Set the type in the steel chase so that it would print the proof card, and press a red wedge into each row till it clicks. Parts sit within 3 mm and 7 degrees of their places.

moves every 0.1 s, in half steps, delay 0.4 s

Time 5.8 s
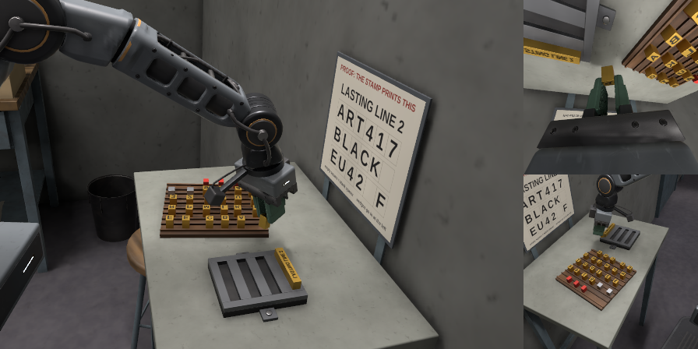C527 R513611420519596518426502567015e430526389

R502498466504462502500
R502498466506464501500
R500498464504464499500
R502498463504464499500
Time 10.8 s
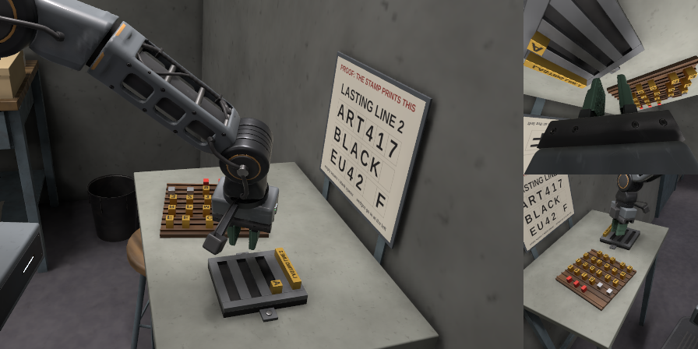C527 R500614406504596527403497526023e426521382

R467500536499540496500
R467500536499540496500
R465498537500540497500
R465498537502540496500
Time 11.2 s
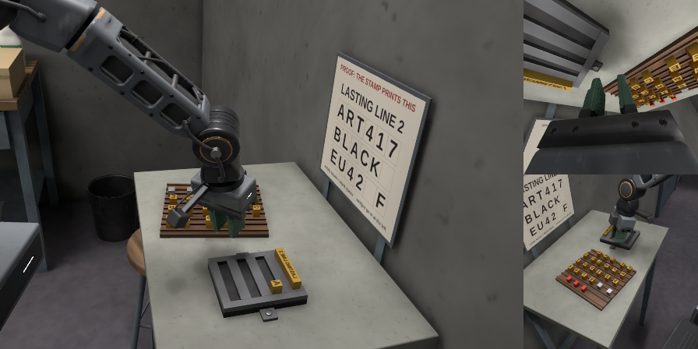C527 R493614414513597522415499552023e419517385

R464498535504540495500
R466498534504540495500
R464500532505540494500
R463500534505540494500
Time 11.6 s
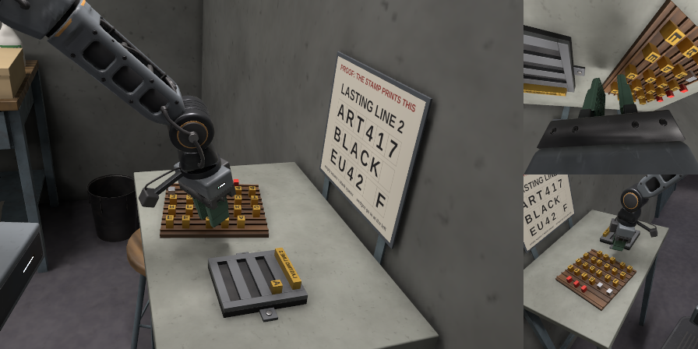C527 R486614421521596517431502572023e413514388

R463500534507540492500
R464502535507540492500
R464506532507536492500
R473512524504524495500
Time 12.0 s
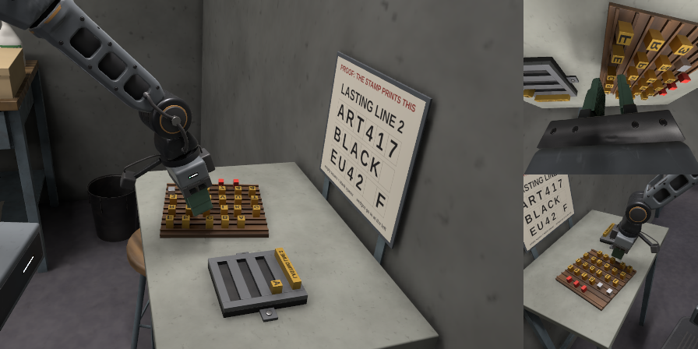C527 R478614429530595511458503591023e407512391

R484516512
R494512505
hold
hold
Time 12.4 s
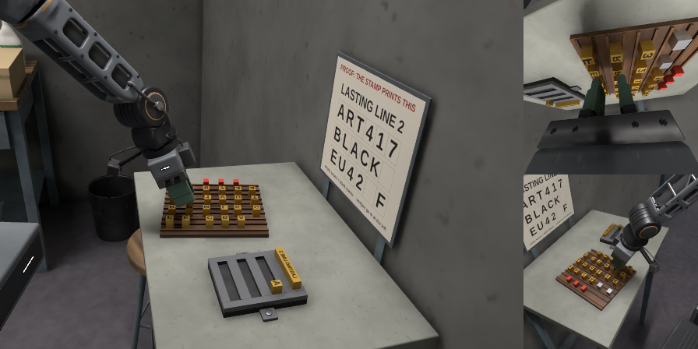C527 R470614437538592505484501599023e402511394

hold
hold
R498512501
R497522502
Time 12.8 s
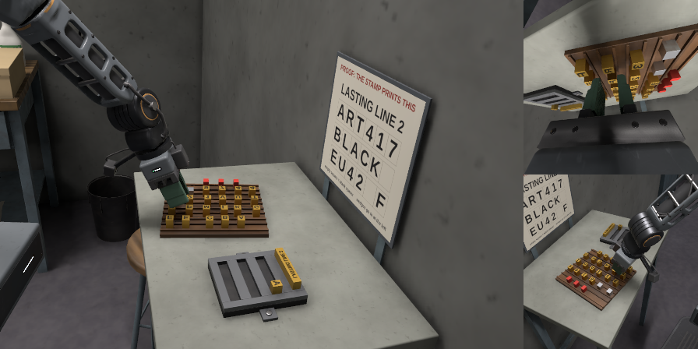C527 R468616438539592504488500599023e403511396

R497524502
R498518501
hold
hold
R500500500
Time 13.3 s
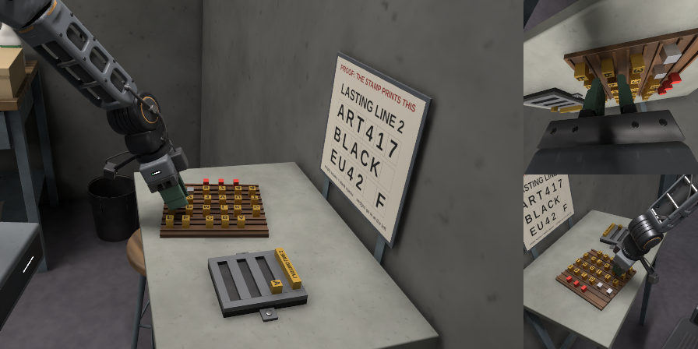C527 R468619439539592504488500599023e404512397

hold
R500500500500500500477
hold
hold
hold
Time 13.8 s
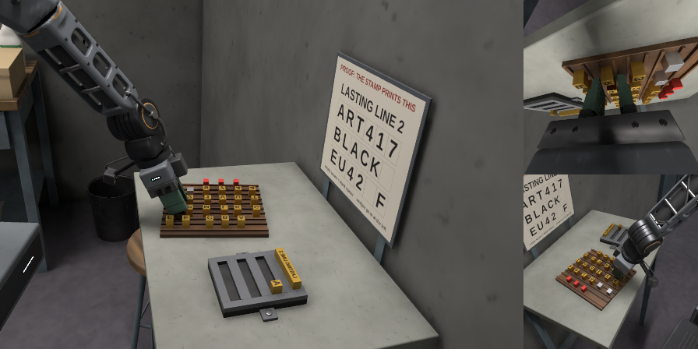C527 R467621439539592504488500599023e405513398

hold
hold
hold
hold
R500482500
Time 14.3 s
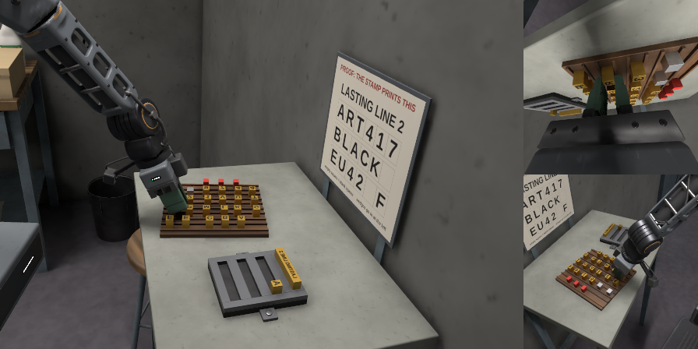C527 R467621439539592504488500599015e405513398

R502464499500498500500
R508454494498484504500
R517458487496470508500
R529470478495462509500
R535484470493460508500
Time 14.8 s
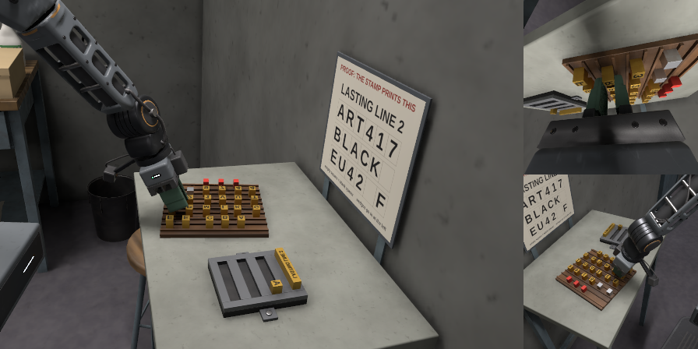C527 R467619439539592504488500599015e404513398

R538494468495460506500
R537498466495460506500
R536500465496460505500
R537500466496460505500
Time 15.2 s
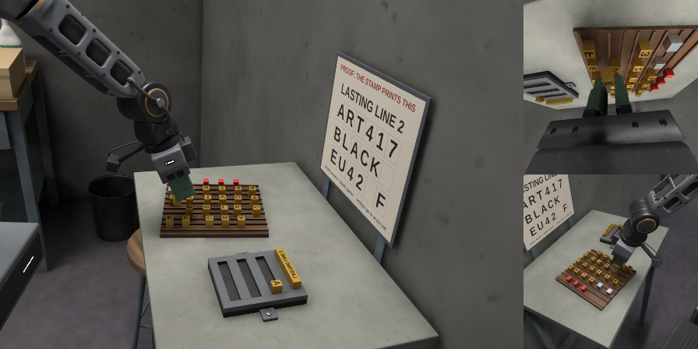C527 R472611435532594509467502594015e402510393

R537500466498460504500
R536500465498460504500
R535500463500458503500
R535500463500458503500
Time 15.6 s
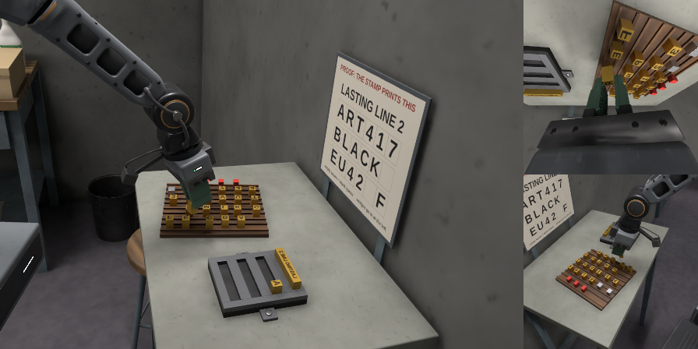C527 R479611429525596514445502583015e407511390

R536500465501460502500
R535500463501460502500
R535500463503460500500
R536498462503460500500
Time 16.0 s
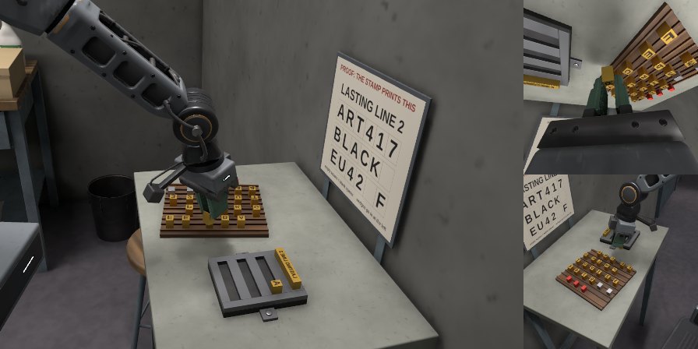C527 R487611421516597521420500560015e413514387

R535498460506460501500
R534498462506460501500
R534500462506460498500
R534500462506460498500
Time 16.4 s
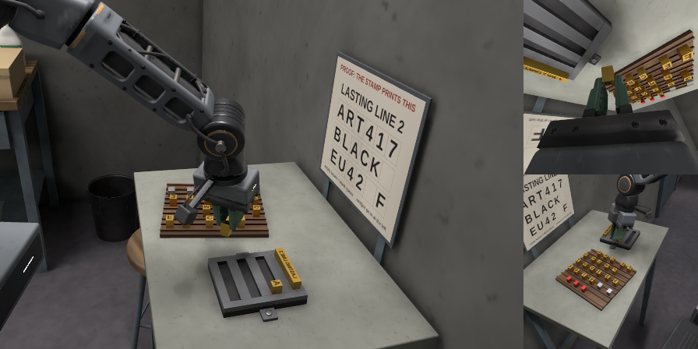C527 R495611413508596526406498535015e420517385

R532500460509462498500
R534500459509462498500
R534502459510462497500
R532506463510464497500
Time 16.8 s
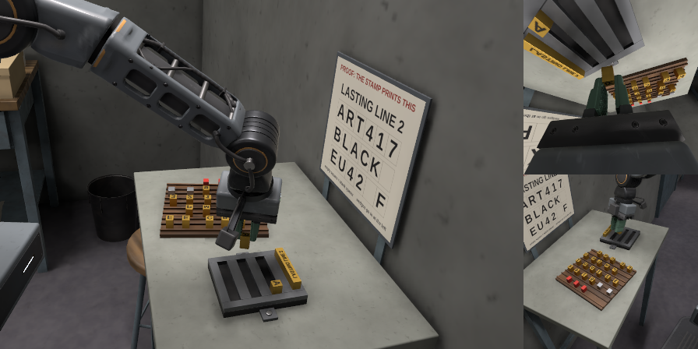C527 R502611405499595531400497506015e427522381

R524512472506478498500
R513516485502492499500
R506512495
hold
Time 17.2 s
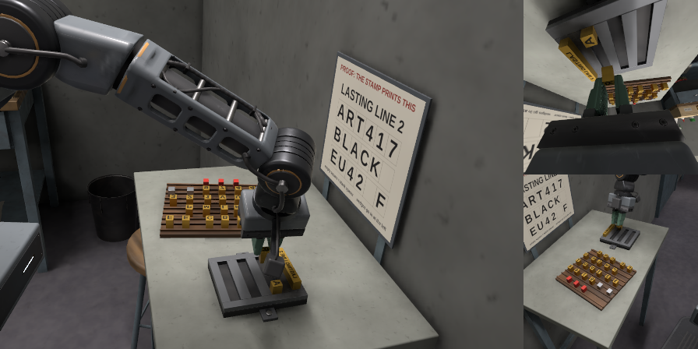C527 R509611396491593537403499478015e435529376

R500500500
hold
hold
hold
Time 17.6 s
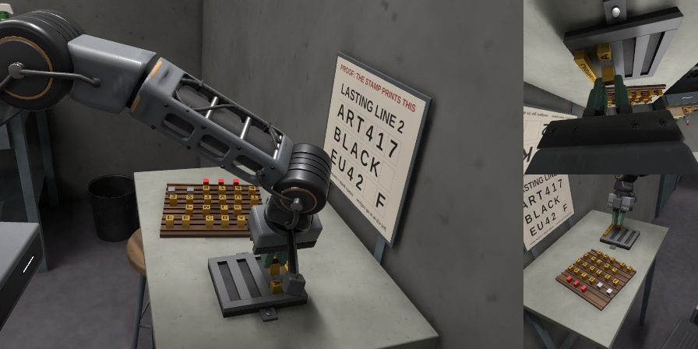C527 R512614393489592537404500471015e440534374

R502512499500500503500
R500526497
R500530497
R500524497
R500518497
R502514496
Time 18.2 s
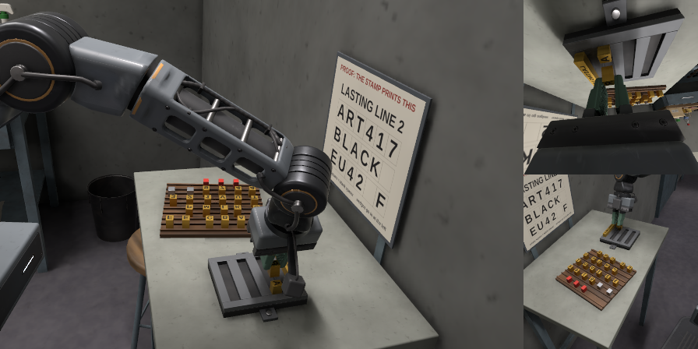C527 R512615393488592537404499471015e440535374

R500508497
hold
hold
R500502500498500501510
